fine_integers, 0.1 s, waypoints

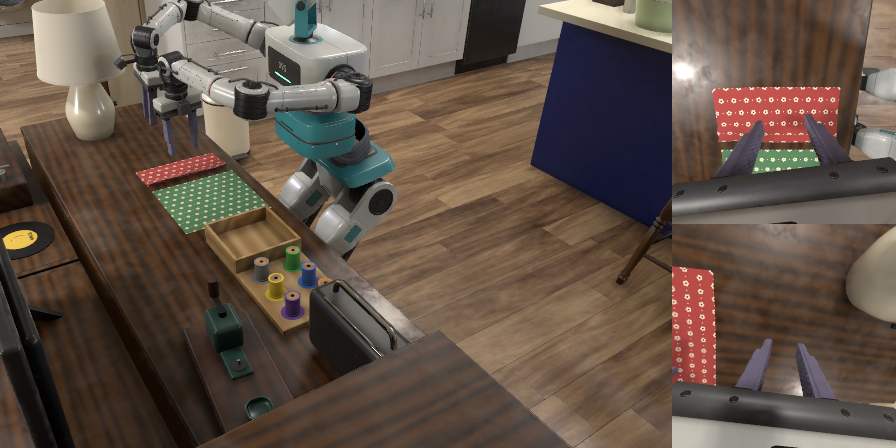R 491 -248 852, 4 -11 -99, 2 -99 11, 40. L 456 -57 823, -2 -4 -100, -98 -20 3, 66. Base. Camera 955 1580 1659, -45 -70 -55, -85 52 3
49064,-24769,85243,30329,314,657,3971,45639,-5722,82338,23938,-19629,131,6591,0,0,0

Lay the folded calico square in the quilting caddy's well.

46457,-26210,85221,30342,271,516,3971,46534,-6027,81281,22728,-21646,19,6591,-28,3,-1
